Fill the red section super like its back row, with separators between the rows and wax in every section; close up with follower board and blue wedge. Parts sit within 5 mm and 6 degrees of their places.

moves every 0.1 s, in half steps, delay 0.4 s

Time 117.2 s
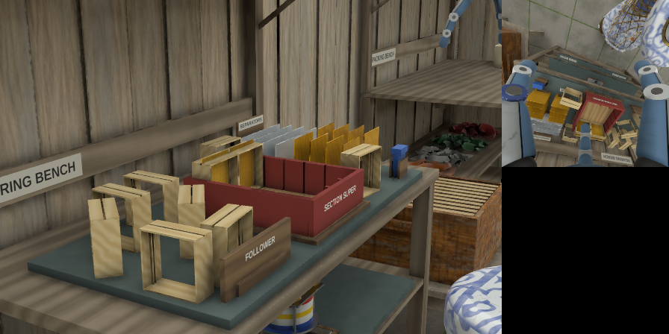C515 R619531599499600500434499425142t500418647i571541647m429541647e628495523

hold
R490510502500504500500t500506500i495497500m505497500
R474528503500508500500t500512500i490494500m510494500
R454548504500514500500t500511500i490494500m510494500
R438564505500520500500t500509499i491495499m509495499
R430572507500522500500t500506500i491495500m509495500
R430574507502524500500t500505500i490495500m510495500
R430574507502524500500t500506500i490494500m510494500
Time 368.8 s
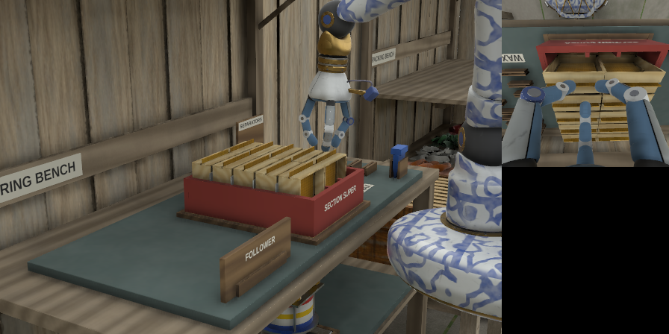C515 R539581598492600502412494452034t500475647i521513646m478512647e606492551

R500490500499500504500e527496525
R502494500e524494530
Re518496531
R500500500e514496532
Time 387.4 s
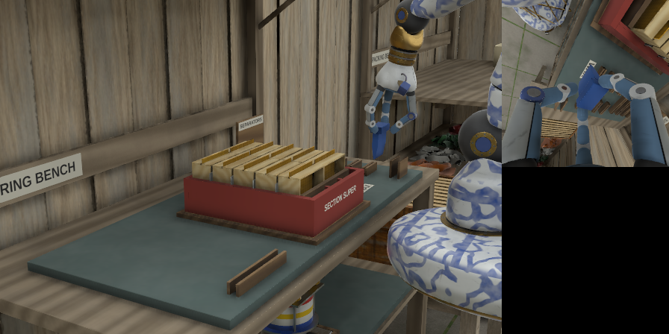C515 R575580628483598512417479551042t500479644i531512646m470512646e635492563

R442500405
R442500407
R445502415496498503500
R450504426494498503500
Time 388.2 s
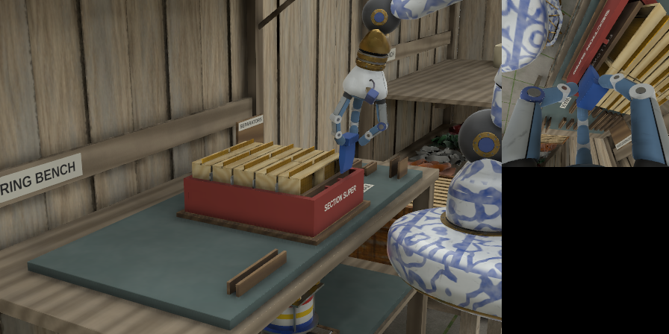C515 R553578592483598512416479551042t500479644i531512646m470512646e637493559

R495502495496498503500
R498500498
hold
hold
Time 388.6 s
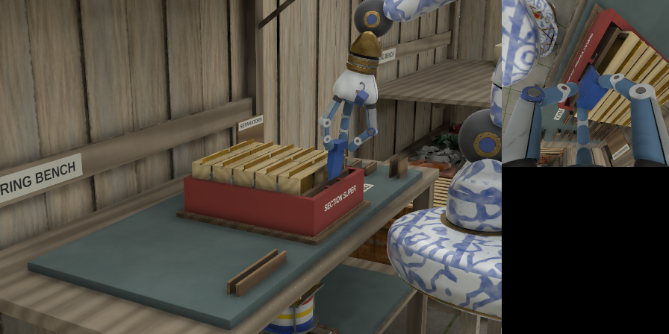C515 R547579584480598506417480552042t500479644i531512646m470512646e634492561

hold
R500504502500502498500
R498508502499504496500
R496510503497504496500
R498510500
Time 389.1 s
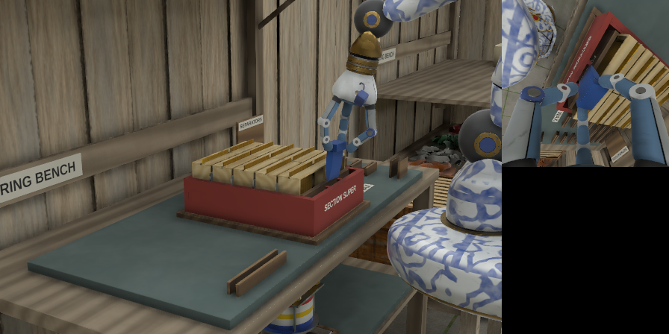C515 R546579584478598504417479552042t500479644i531512646m470512646e634492561

R500508502
R503506506
R503504507
R503504506
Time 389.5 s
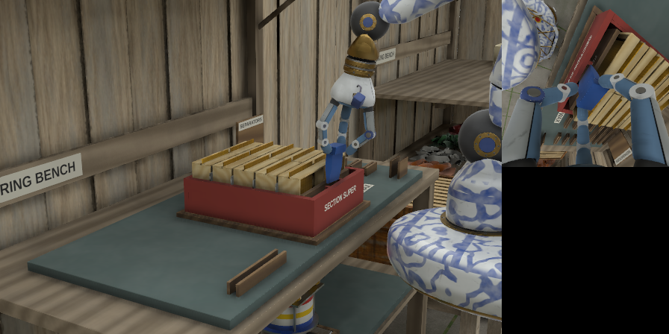C515 R546581584480598504418482554042t500479644i531512646m470512646e632492562

R500508502502500500500
R498510498504500497500
R497508494506500497500
R497508493507500497500
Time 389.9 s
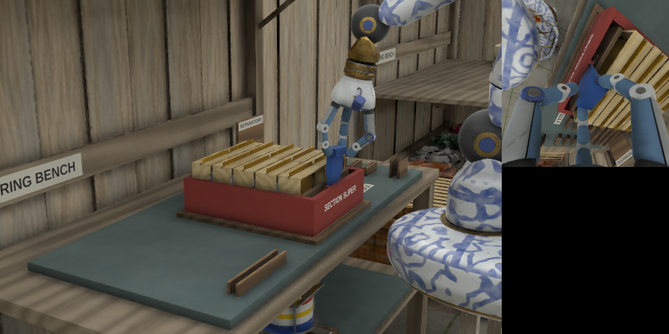C515 R546582585480598503418482554042t500479644i531512646m470512646e631491562

R497506494
hold
hold
hold
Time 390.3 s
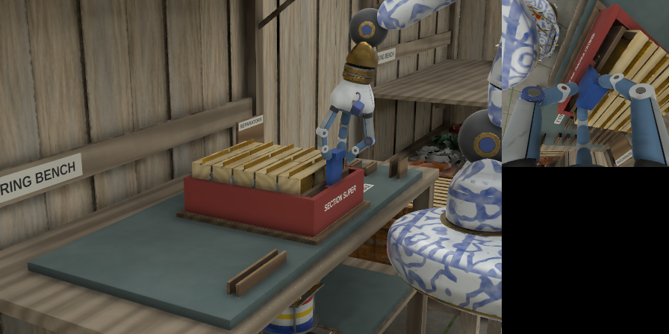C515 R546584585482598506417482553042t500479644i531512646m470512646e630491562

hold
R500514498502500498500
R497528496506500497500
R495536497
R498536498502500498500
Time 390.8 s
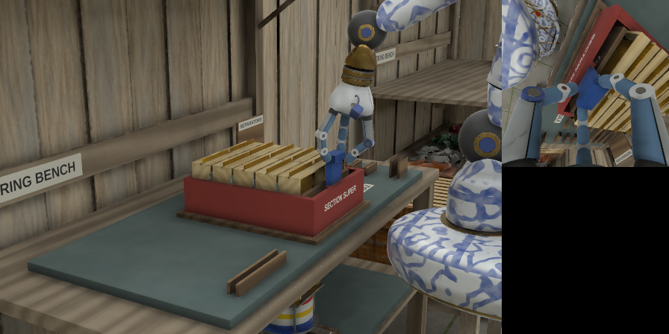C515 R545585584483598508417481553042t500479644i531512646m470512646e629491562

R500534500
R500532500
R500524500
R500516500
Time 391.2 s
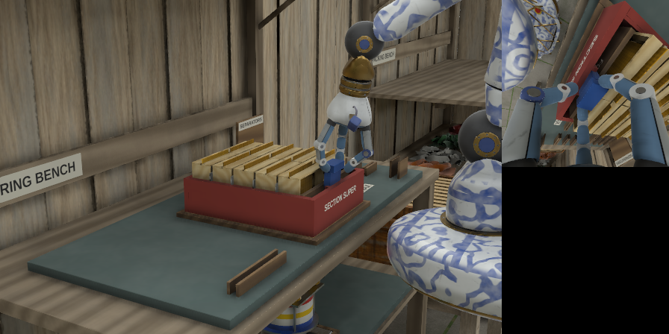C515 R545591584484598510417481553042t500479644i531512646m470512646e626490563

R500508500
R502504500
hold
hold
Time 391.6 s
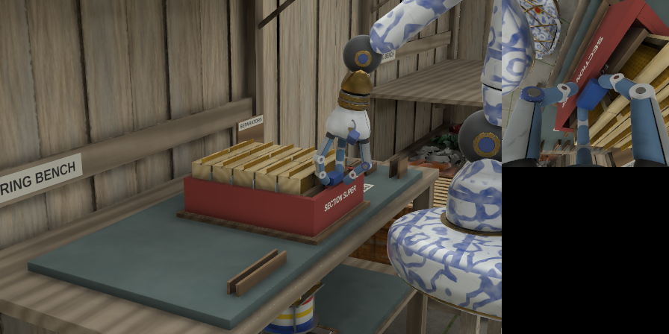C515 R545597584485598510417482553042t500479644i531512646m470512646e621490565

R504504497i487496496m513496496
R506504497t500497501i489498498m511498497
R506504497t500490502i496502499m504502499
R507502497t500483503i503505501m498505501
R507502497t500484502i504506500m496505500
R506500497i504506500m496505500
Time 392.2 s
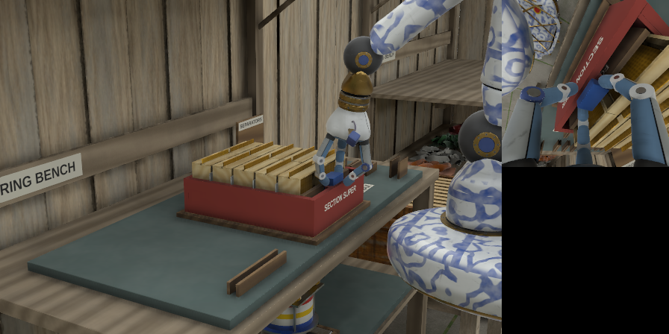C515 R545597584485598510417482553042t500479644i530512646m470513646e621490565

R504500497t500496500i503504500
R504496497i501501500
R504482497m500499500
R502466500t500497500i502501500m497501500
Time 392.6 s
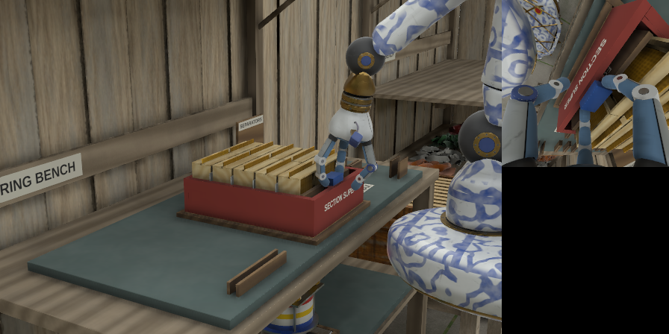C515 R546597583485598510417482553058t500464646i533517646m468518647e622490564

R504446499t500492500i506503500m494503500
R504432497
R507418495502500500500
R509414494i502501500m498501500
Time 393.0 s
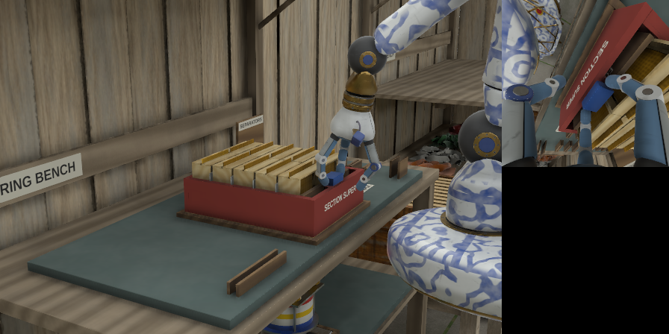C515 R547596582485598510417482553065t500460646i535521646m465521646e624490564

R507424497
R506442497
R502468498
hold
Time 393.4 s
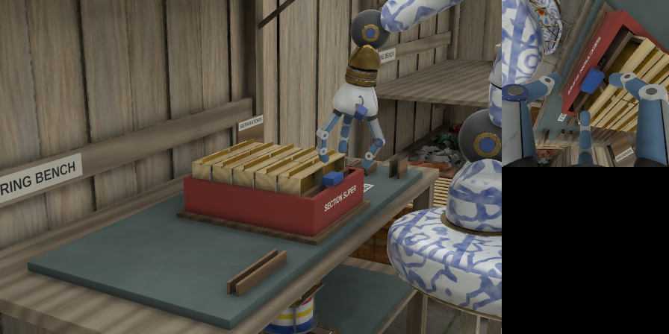C515 R548582582485598510417482552078t500453646i540523646m460523646e632492561

hold
R500500502
hold
hold
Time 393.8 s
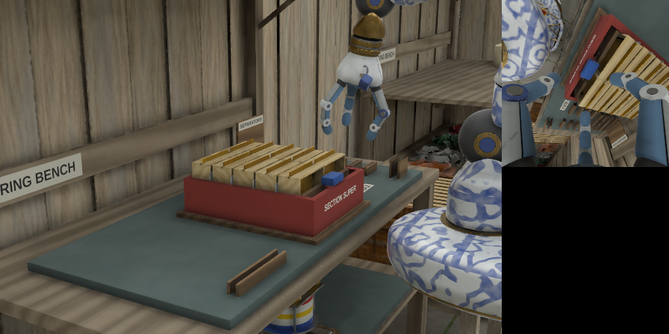C515 R549570581485598511417481552079t500452646i541524646m459524646e637493559

hold
hold
hold
hold
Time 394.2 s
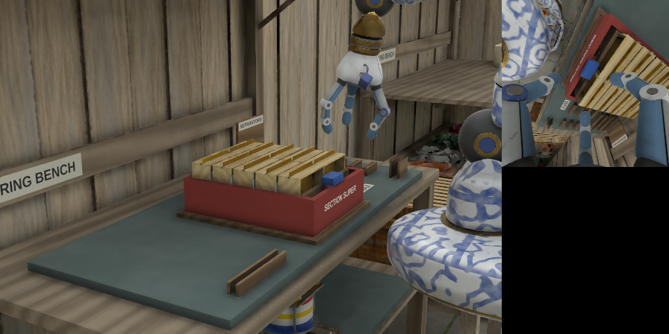C515 R549570581485598511417482552079t500452646i541524646m459524646e637493559

hold
hold
hold
hold
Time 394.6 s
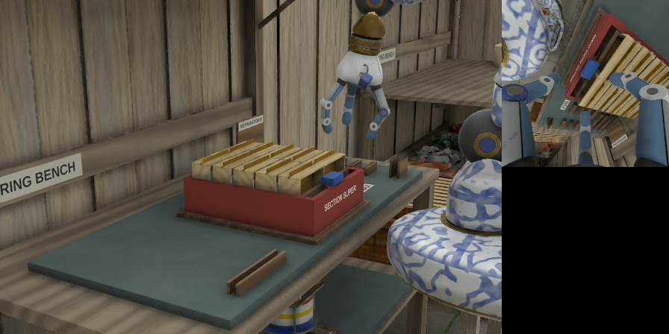C515 R549570581485598511417482552079t500452646i541524646m459524646e637493559

hold
hold
hold
hold
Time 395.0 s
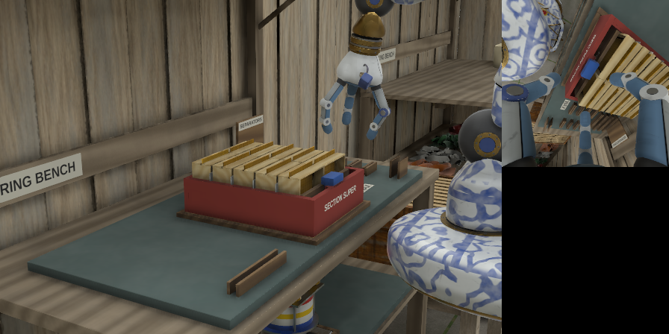C515 R549570581485598511417482552079t500452646i541524646m459524646e637493559

done
